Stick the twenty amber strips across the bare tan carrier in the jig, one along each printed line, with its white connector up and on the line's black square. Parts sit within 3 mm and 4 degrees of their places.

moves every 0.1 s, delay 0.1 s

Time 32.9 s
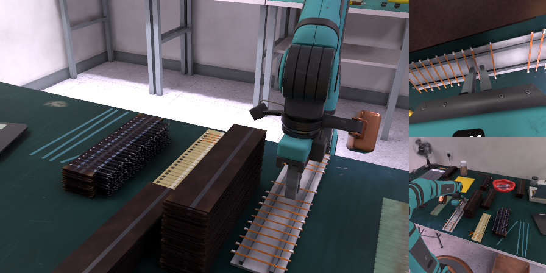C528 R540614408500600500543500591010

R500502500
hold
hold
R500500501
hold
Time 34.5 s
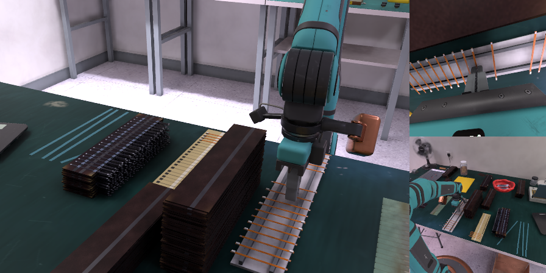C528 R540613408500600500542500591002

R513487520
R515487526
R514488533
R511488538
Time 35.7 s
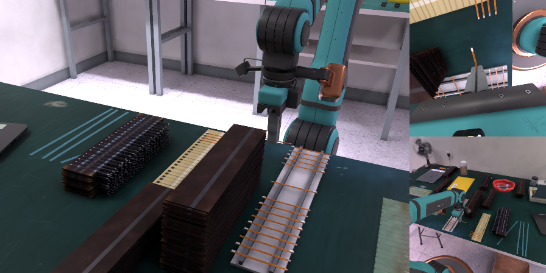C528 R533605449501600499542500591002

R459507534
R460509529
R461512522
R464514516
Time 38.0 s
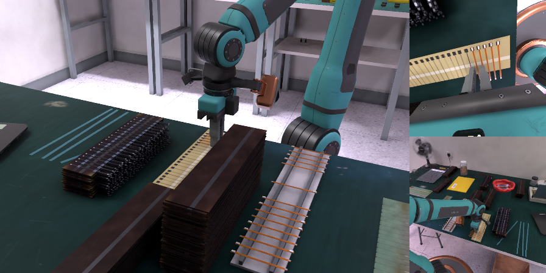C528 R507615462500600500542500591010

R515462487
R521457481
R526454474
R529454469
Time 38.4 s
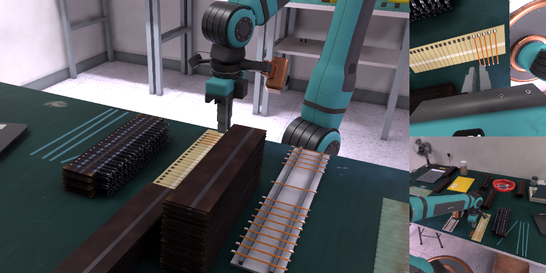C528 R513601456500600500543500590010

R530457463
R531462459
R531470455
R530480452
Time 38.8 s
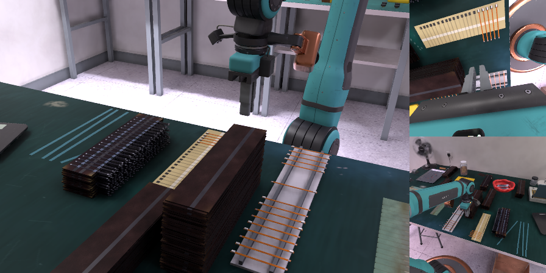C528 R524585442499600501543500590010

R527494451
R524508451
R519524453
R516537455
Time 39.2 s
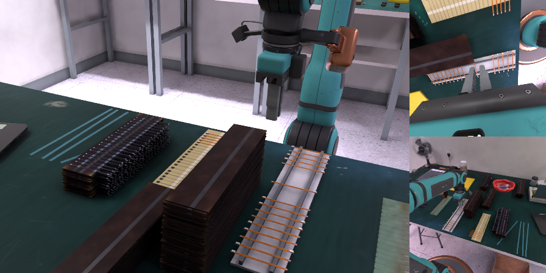C528 R534584424499600501543499590010

R511547459
R508551464
R505551471
R503546477
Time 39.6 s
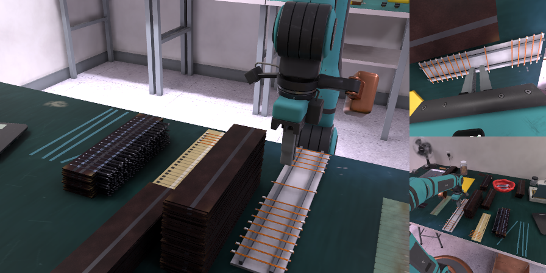C528 R538602409500600501543499590010

R502534485
R501522492
R500511497
R500507499
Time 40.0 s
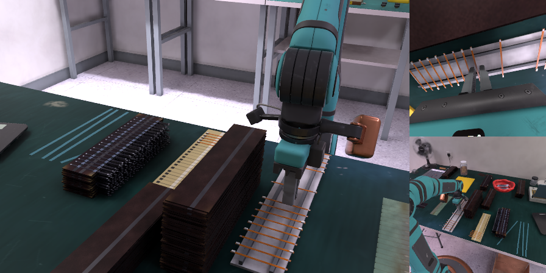C528 R538614403500600501543499591010

hold
hold
R500499501
hold
hold
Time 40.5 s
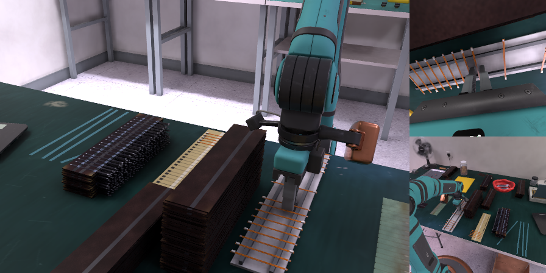C528 R538615403500600500542500591010

R500499501500500500490
hold
hold
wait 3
R500495501
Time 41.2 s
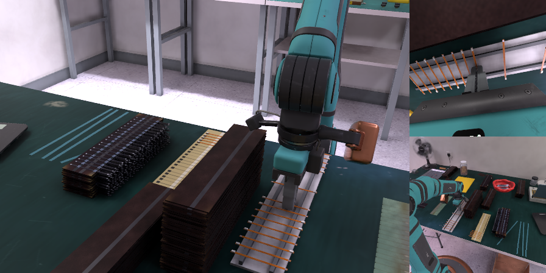C528 R538615403500600500542500591002

R501491502
R506487508
R513486515
R519484526
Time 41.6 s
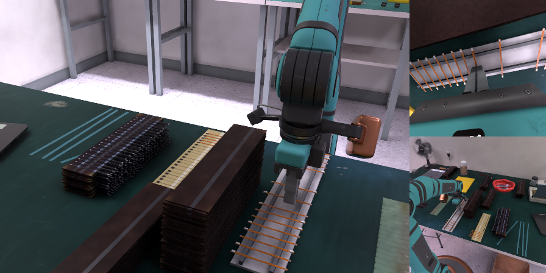C528 R540611406500600500542500591002

R521484535
R518484543
R512485548
R500486550
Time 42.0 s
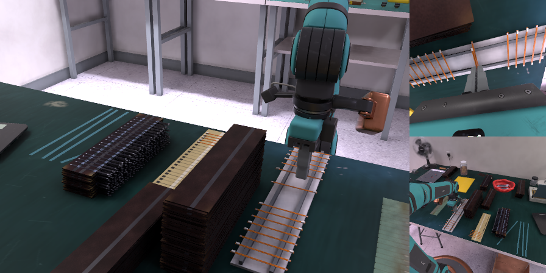C528 R547606420500600500542500591002

R487487550
R474488548
R464491546
R455495543
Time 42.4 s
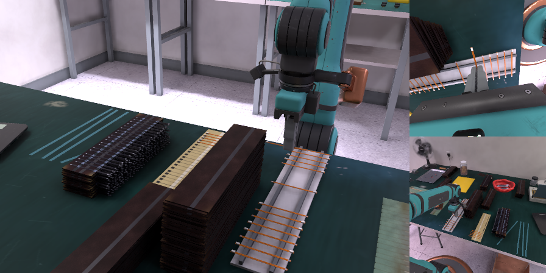C528 R539602438501600499542500591002

R450499540
R448503536
R449508531
R453515526
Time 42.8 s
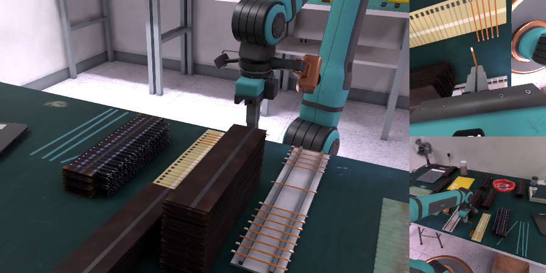C528 R520603452501600499542500591002

R459521522
R468525516
R476526511
R485523506
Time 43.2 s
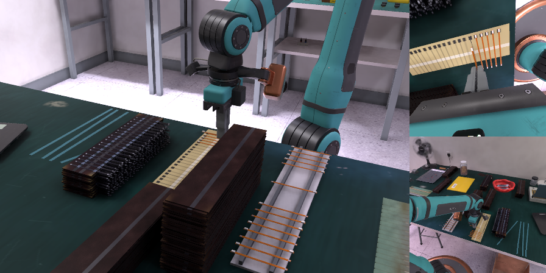C528 R508611458501600500542500591002

R492517503
R498510502
R499506501
hold
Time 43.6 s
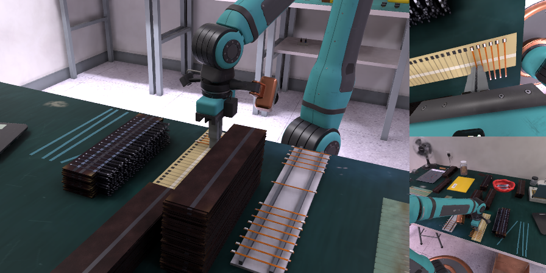C528 R506617459500600500542500591002

hold
hold
R501499500499500500510
R501499500499500500508
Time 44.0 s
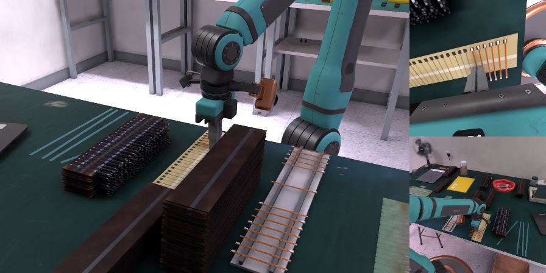C528 R506617459500600500542500591010

hold
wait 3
R500495501
R501490501
R503480499
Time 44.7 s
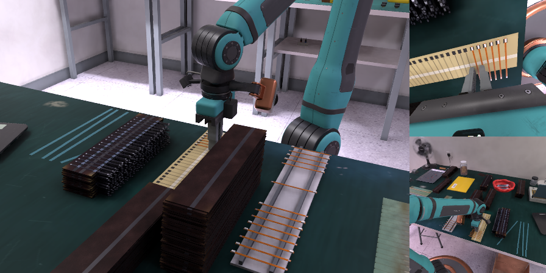C528 R506616459500600500542500591010

R507472496
R512463492
R516458488
R520455483
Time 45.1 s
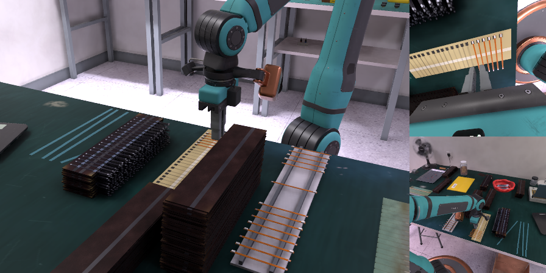C528 R509605457500600500542500591010

R523455479
R526457473
R527461468
R526468461
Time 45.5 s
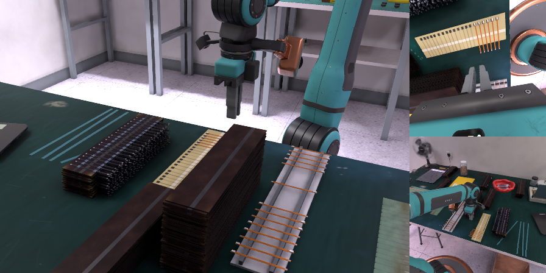C528 R517589448500600500543500590010

R526475457
R525486453
R524495451
R522508451
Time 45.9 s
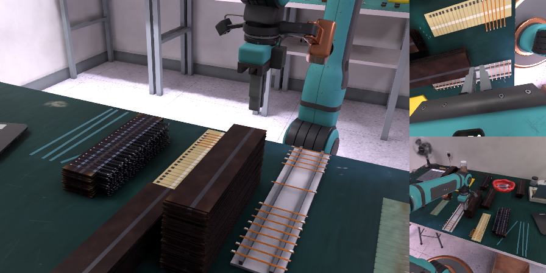C528 R527581432500600500543500590010

R520518452
R516531455
R513540458
R509548462
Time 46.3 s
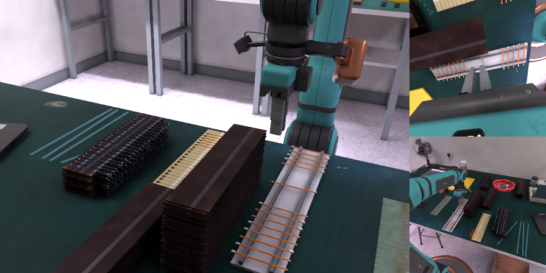C528 R533588414500600500543500590010

R507551467
R505549473
R503543479
R501532487
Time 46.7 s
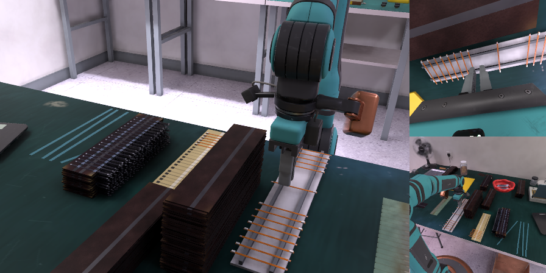C528 R536607402500600500543500590010

R500521493
R500511498
R500506499
hold
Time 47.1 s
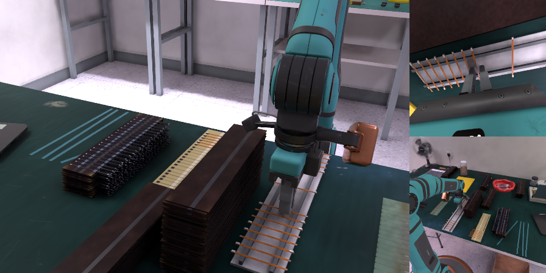C528 R536615399500600500542500591010

R500500501
hold
hold
hold
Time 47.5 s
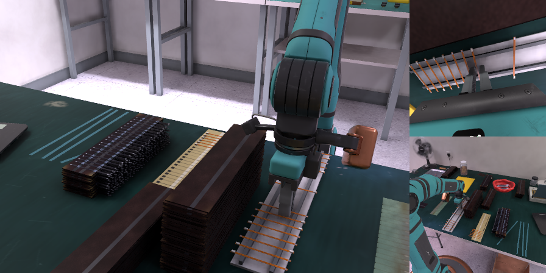C528 R536615399500600500542500591010

R501499500500500500490
hold
hold
R500499501
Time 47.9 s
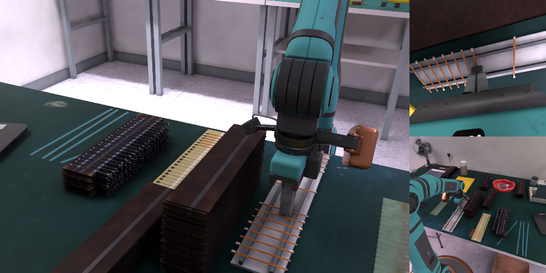C528 R536615399500600500542500591002

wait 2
R500495501
R501491502
R506487508
R513485515
R520483526
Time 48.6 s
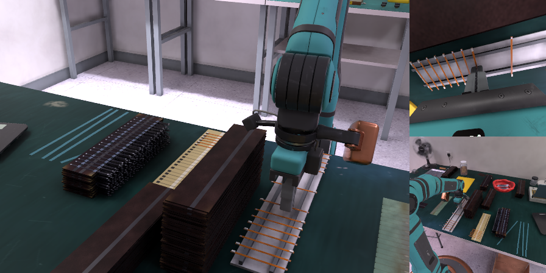C528 R537612400500600500542500591002

R523482535
R523482543
R520482547
R510483549
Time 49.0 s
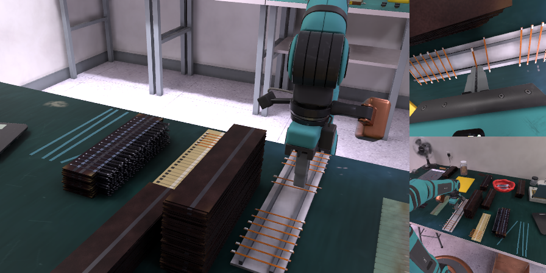C528 R546606414500600499542501591002

R499485550
R484487548
R472489546
R460493542
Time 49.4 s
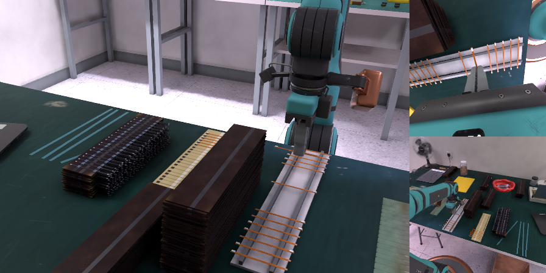C528 R544600432501600499542501591002

R452497540
R447503536
R445508533
R446516528
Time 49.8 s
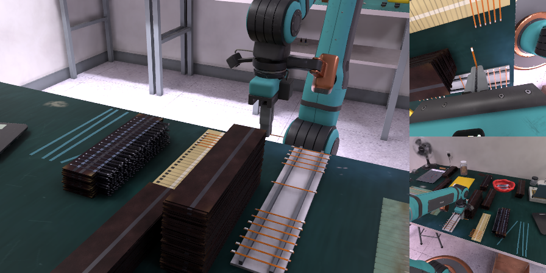C528 R526600446501600499542501591002

R449522524
R457529518
R465532514
R477528509
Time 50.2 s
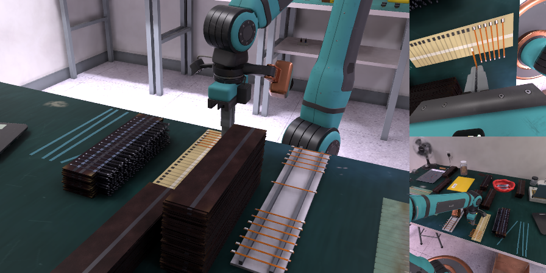C528 R509609454501600499542500591002

R487520505
R495511502
R499506501
R500503500
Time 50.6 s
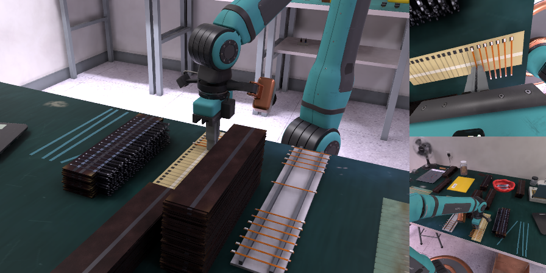C528 R504616456500600500542500591002

R500501500
hold
hold
R500499501500500500510
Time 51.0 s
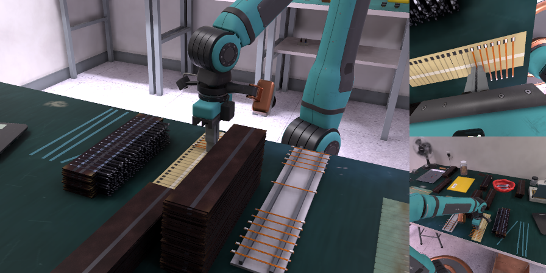C528 R504617456500600500542500591002

R500499501500500500508
hold
R501499500
hold
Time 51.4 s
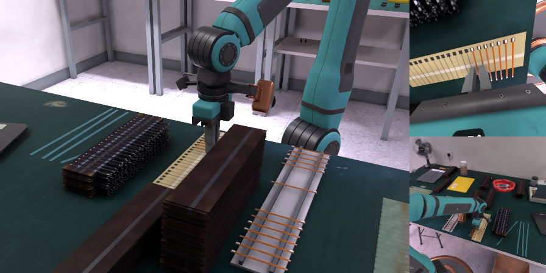C528 R504617456500600500542500591010

hold
hold
R500495501
R500490500
R500479497
